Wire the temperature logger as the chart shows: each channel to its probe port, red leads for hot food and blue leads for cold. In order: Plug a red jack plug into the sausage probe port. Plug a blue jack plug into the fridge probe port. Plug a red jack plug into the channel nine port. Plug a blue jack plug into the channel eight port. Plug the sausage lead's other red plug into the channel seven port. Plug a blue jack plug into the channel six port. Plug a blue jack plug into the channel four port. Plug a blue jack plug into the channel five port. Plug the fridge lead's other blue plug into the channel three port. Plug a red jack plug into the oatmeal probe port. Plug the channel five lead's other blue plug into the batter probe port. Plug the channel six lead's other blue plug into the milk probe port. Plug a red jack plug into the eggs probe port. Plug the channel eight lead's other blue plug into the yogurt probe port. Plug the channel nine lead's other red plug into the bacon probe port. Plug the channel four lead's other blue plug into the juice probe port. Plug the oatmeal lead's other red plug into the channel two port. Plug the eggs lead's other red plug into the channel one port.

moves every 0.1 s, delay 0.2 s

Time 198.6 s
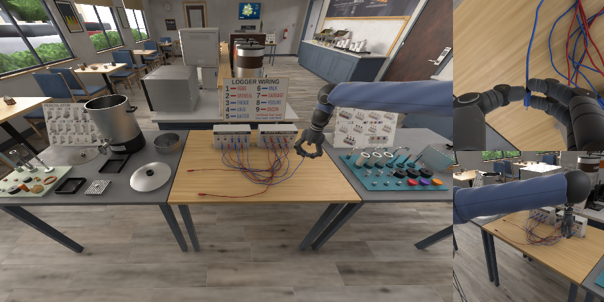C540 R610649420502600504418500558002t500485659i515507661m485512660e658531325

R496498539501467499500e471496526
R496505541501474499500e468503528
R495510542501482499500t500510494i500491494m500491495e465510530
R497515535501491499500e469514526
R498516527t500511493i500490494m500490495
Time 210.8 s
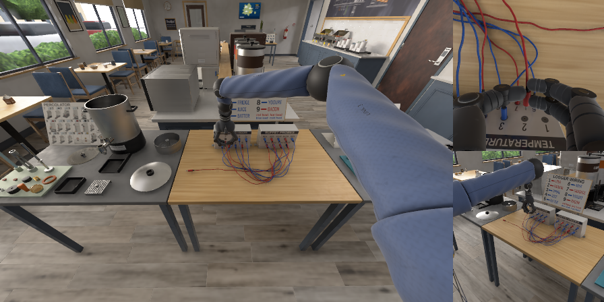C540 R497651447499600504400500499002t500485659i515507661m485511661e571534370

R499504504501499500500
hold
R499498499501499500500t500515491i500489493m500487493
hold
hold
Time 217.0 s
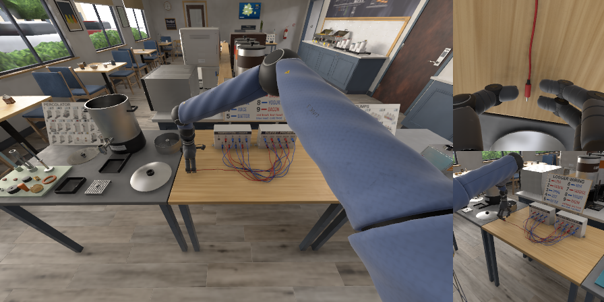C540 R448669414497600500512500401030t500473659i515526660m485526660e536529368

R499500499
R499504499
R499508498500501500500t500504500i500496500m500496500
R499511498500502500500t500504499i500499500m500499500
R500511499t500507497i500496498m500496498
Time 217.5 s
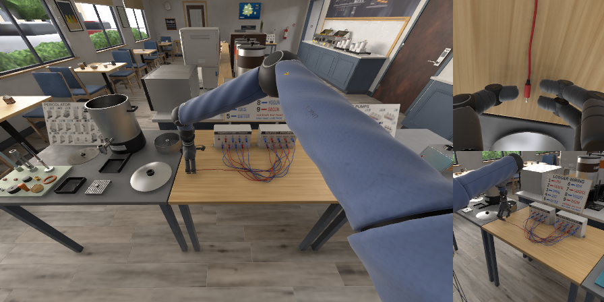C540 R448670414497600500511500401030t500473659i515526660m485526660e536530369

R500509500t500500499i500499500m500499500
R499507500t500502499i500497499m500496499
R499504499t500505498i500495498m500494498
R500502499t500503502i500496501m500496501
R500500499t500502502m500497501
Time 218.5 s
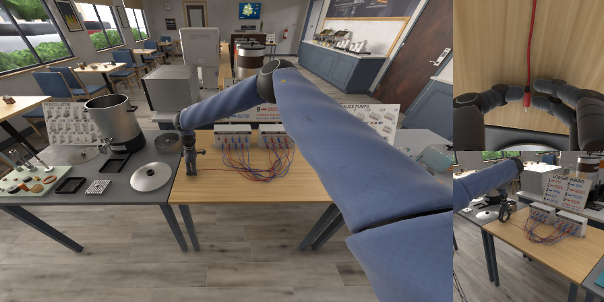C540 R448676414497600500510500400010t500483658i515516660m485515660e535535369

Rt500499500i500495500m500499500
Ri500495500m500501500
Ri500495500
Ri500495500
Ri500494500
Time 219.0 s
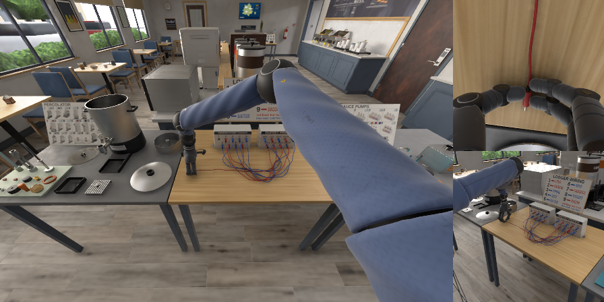C540 R448676414497600500510500400005t500484659i515510660m485513660e535535369

Rt500503499i500498499m500497499
Rt500504498i500498498
Rm500496499
Rt500504498
Ri500497498m500496498
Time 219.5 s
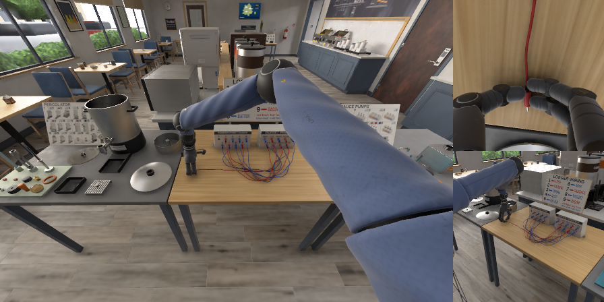C540 R448676414497600500510500400003t500484658i515507660m485513660e535535369

Rt500505498
Ri500496498
R499497499t500506497m500495497
R499489499i500495497
R501480500500502500500t500507497m500494497e501487498
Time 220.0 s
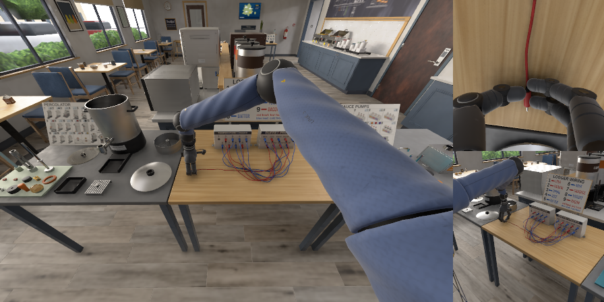C540 R448676414497600500510500400003t500484658i515507661m485512660e535535369

R507471507500510500500e508487499
R514466514500519500500e516489500
R518468518500527500500t500508496i500493496m500493497e519495501
R519473519500533500500m500492496e518501502
R519476520500535500500t500509495i500492495e517503502
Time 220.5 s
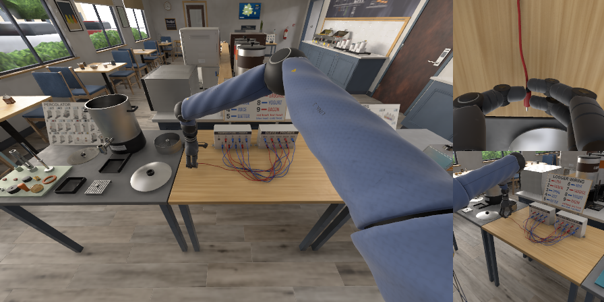C540 R453663418497600501490500401002t500485659i515507661m485512660e540528369

R519477520500535500500m500491496e515501501
R520478520500535500500t500510494m500491495
R521480519500535500500i500491495
R525484519500535500500t500511494m500490495
R527488519500535500500
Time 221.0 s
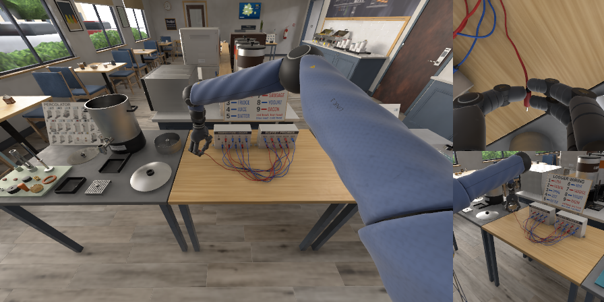C540 R463650429497600503431500428002t500485659i515507661m485512661e550527369

R529493518500535500500t500512493i500490494m500489494e514510502
R530498517500534500500e515509501
R530504521501528500500e511514502
R528510526501521500500t500513492i500489493m500488493e504519503
R518516527500511500500e492519503
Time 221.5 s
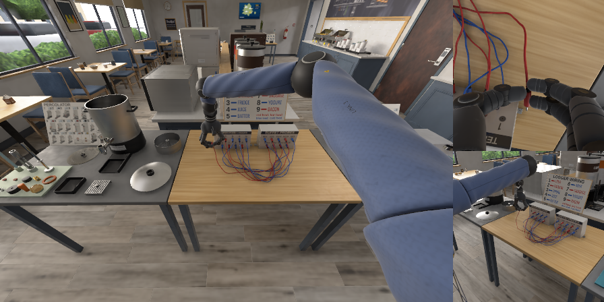C540 R479647440499600504401500484002t500485659i515507661m485512661e560530370

R507516525t500514491i500488492m500487493e482518503
R500512518501500499500
R499508511
R499502505t500516490i500487492m500486492
R499499500
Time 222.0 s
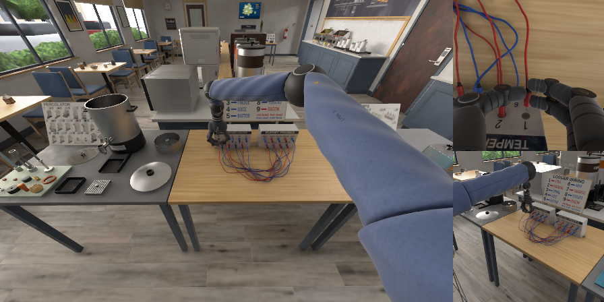C540 R486655452500600504400500499001t500485659i515507661m485512661e558538371

hold
Rt500517489i500486491m500485492
hold
hold
R498499499
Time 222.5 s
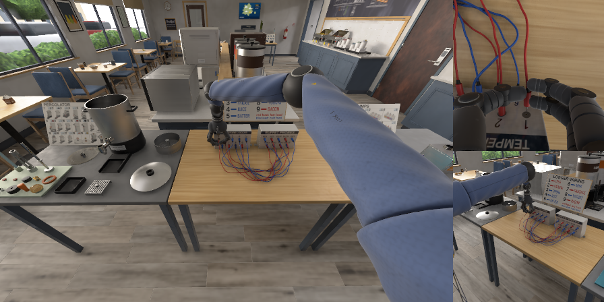C540 R486655454500600505400500499001t500485659i515507661m485512661e556539371

hold
hold
hold
hold
R499499499
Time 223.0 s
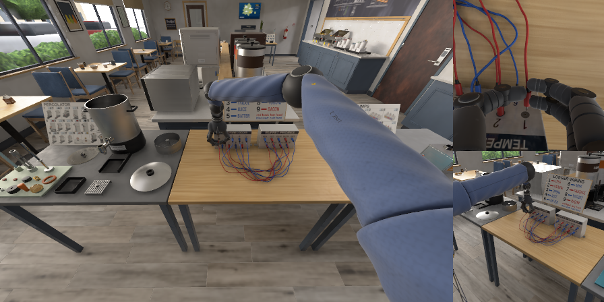C540 R486655454500600505400500499001t500485659i515507661m485512661e556539371

R500499501501500500500
R500499502502500500500
R500498503
R499498503
R499498503
R499499503
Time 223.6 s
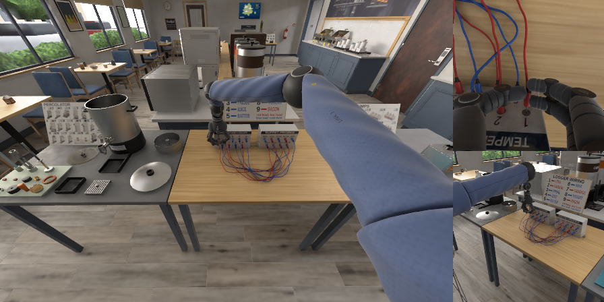C540 R486655455500600506400500499001t500485659i515507661m485512661e556539371

R500499504
R500498503
hold
R499499501
hold
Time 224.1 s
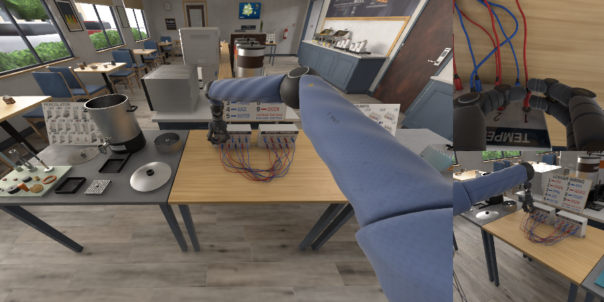C540 R486655457500600506400500499001t500485659i515507661m485512661e554540371

hold
R500498501
R500498503
R500499505
R499499505
R499498506
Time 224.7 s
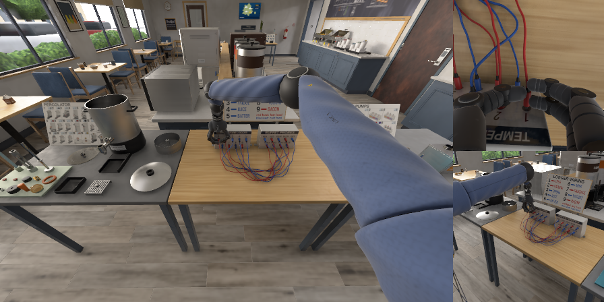C540 R486655458500600506400500499001t500485659i515506661m485512661e554540371

R500498507
R500499507
R500499502
R500499500
R500499498
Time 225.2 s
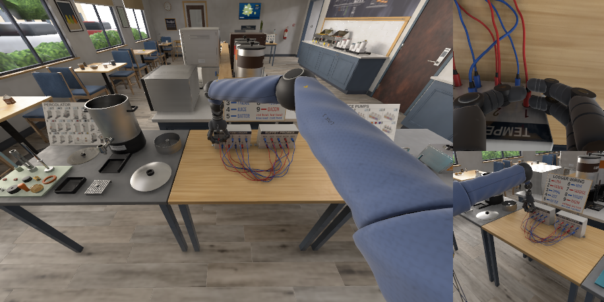C540 R486655460500600506400500499001t500485659i515506661m485511661e551541372

hold
R500499500
R499499502t500518488i500485491m500485491
R499499501t500513491i500490493m500489493
Rt500503497i500502497m500499497
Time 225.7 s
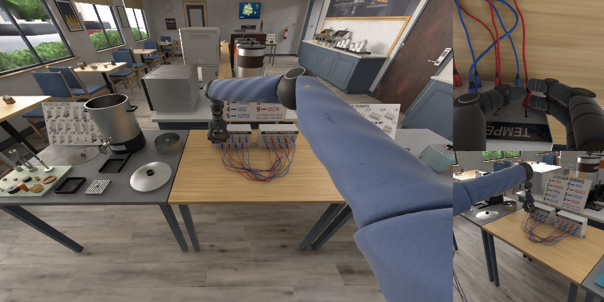C540 R486655459500600506400500499001t500485659i515507661m485512661e552541371

R500499500t500495500i500511499m500506499
Rt500494500i500512499m500508499
Rt500493501i500511501
Rt500494501i500505501
R500498498t500495500
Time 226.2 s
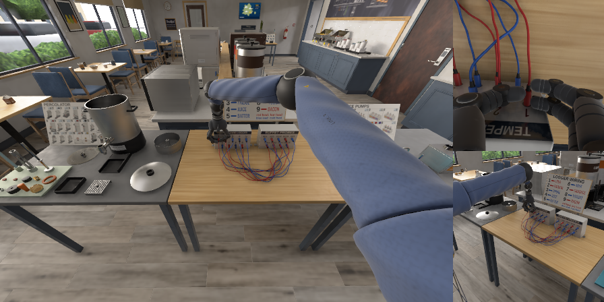C540 R486655460500600506400500499010t500483658i515515659m485516660e552541371

R500492495t500494500i500502500m500502500
R500483491t500495500
R499475480t500499500
R499470467t500499500i500503500m500504500e523478497
R499465460t500491501i500511500m500512500e525468494
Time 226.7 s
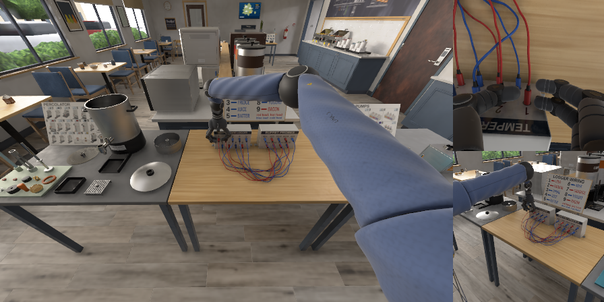C540 R486652458500600507400500499023t500475658i515521660m485520660e554538371

R499461459t500487506i500519510m500519510e519461492
R498462461t500482515i500520516m500520517e516467492
R498466465t500473516i500525515m500525515e512469491
R499471472i500518508m500518508e507469490
R499475476498500500500i500512503m500512503e504475492
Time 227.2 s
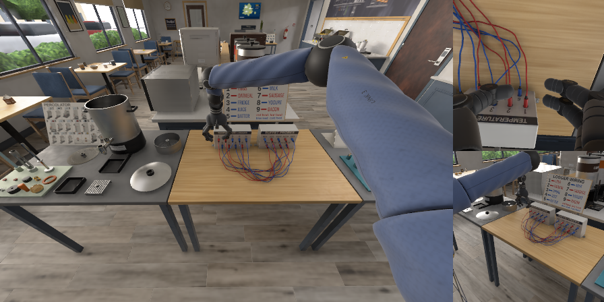C540 R485634439500600508400500498055t500462666i515539670m485539670e568520367

R499481482e504487495
R499487487e503495498
R499493493e500500500
Ri500501500e498499500
hold
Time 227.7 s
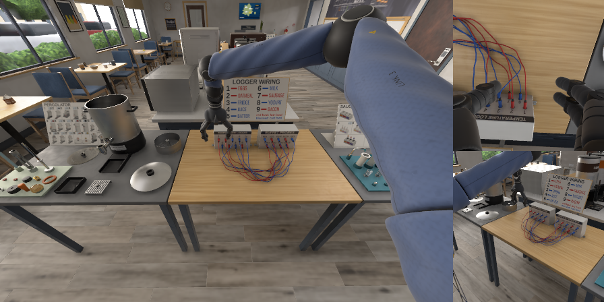C540 R486623428500600507400500499095t500440677i515558678m485558678e573508363

hold
hold
hold
hold
hold
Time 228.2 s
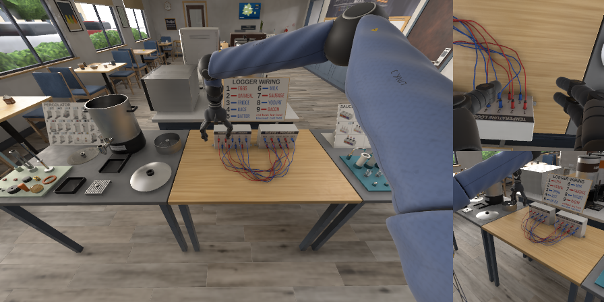C540 R486622427500600506400500499095t500441676i515558678m485558678e573507363

hold
hold
hold
hold
hold
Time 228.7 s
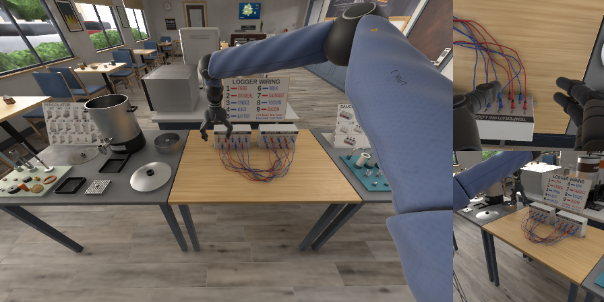C540 R486622427500600506400500499095t500441676i515558678m485558678e573507363

done
